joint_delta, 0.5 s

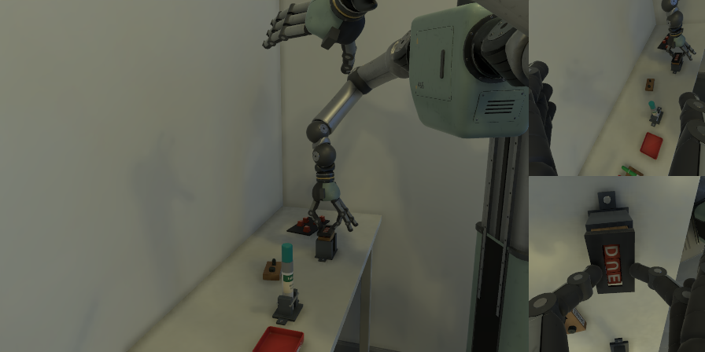R joints 33 77 -75 116 -55 -22 -37, 298 -365 104, -3 9 -100, -91 41 7, 28, tips 0 -25 145, 23 89 140, 0 21 146, -23 80 145. L joints 43 78 -7 123 -59 42 144, 449 204 654, 22 -88 -41, -90 -3 -43, 126, tips 0 76 145, 23 -74 147, 0 -74 147, -23 -74 147. Torso joints 882. Base. Camera 590 1037 636, -6 -97 -25, -100 7 -3

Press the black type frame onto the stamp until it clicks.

R489508498492531515476485t500511497i500501499m500485495r500501500 L500500500500500500500500 B500500500
